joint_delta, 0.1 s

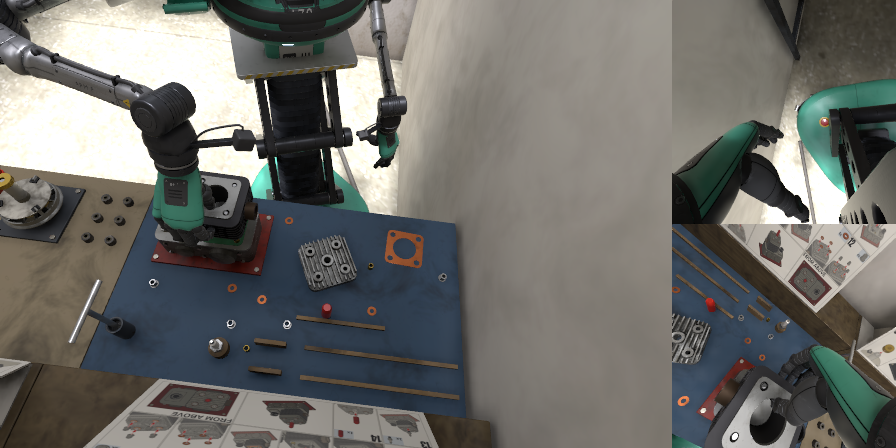R joints 88 68 -86 123 68 -84 75, 425 -231 952, -30 9 -95, 90 -31 -31, 25, tips 15 28 124, 22 67 125, 4 67 125, -12 66 121, -28 64 109. L joints -48 5 0 122 0 -75 34, 74 212 636, -60 -27 -76, -63 -43 65, 96, tips 15 12 123, 21 -106 124, 4 -106 125, -13 -107 122, -28 -104 102. Torso joints 275. Base. Camera 779 -118 1522, -46 16 -87, 23 97 6

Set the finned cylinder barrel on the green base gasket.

R497498500494505501496485t501537483i499479493m500489496r501494498l500500500 L499500500500501502500500 B500500500
